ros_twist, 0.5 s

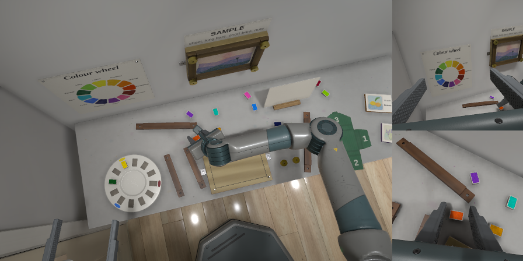R 691 -124 852, 51 1 -86, 2 -100 0, 45. L 565 264 1270, 81 -55 -21, -55 -83 6, 128. Base. Camera 465 19 2000, 20 -13 -97, -54 -84 0

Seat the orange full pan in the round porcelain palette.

right_twist: {linear: {x: -0.001, y: 0.001, z: -0.005}, angular: {x: 0.00, y: 0.00, z: -0.02}}
right_gripper: {position: 0.045}
left_twist: {linear: {x: 0.000, y: 0.000, z: 0.000}, angular: {x: 0.00, y: 0.00, z: 0.00}}
left_gripper: {position: 0.128}
cmd_vel: {linear: {x: 0.000, y: 0.000}, angular: {z: 0.000}}
